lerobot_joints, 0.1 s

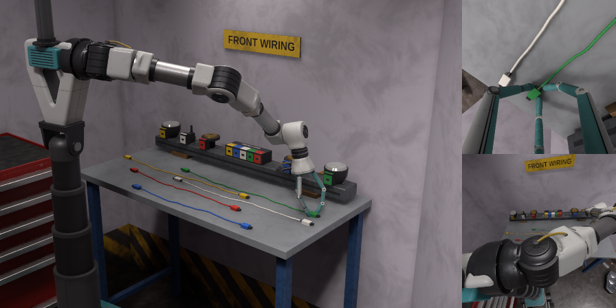R joints 73 69 -116 66 84 -52 6, 437 -754 12, -5 -26 -96, 100 -1 -5, 25, tips 0 -20 200, 14 8 196, -18 10 200. Torso joints 526. Base. Camera -1345 -1517 885, 81 50 -32, 52 -85 0
{"j1.pos": 73.0, "j2.pos": 69.2, "j3.pos": -116.1, "j4.pos": 66.2, "j5.pos": 83.6, "j6.pos": -52.0, "j7.pos": 6.4, "grip.pos": 14, "thumb_x.pos": 0.0, "thumb_y.pos": -19.7, "thumb_z.pos": 199.6, "index_x.pos": 14.5, "index_y.pos": 8.2, "index_z.pos": 196.4, "middle_x.pos": -17.9, "middle_y.pos": 10.4, "middle_z.pos": 199.5, "t1.pos": 526.3, "forward.pos": 0.0, "left.pos": 0.0, "turn_left.pos": 0.0}

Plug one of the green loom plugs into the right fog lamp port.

{"j1.pos": 72.2, "j2.pos": 68.3, "j3.pos": -116.3, "j4.pos": 64.9, "j5.pos": 83.9, "j6.pos": -51.7, "j7.pos": 6.2, "grip.pos": 8, "thumb_x.pos": 0.0, "thumb_y.pos": -12.6, "thumb_z.pos": 197.0, "index_x.pos": 9.0, "index_y.pos": 4.9, "index_z.pos": 196.4, "middle_x.pos": -7.9, "middle_y.pos": 4.3, "middle_z.pos": 196.4, "t1.pos": 526.0, "forward.pos": 0.1, "left.pos": -0.1, "turn_left.pos": 0.0}
